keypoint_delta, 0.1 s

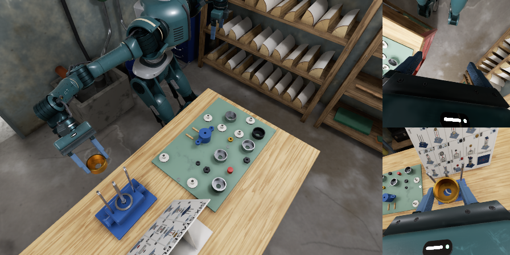R -283 663 364, 57 67 -48, -64 0 -77, 58. L 148 664 1135, 0 100 0, 41 0 91, 110. Base. Camera 937, 2 79 61, 100 -2 0

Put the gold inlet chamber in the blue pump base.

R518499483495501493508501508 L500500500 B500500500
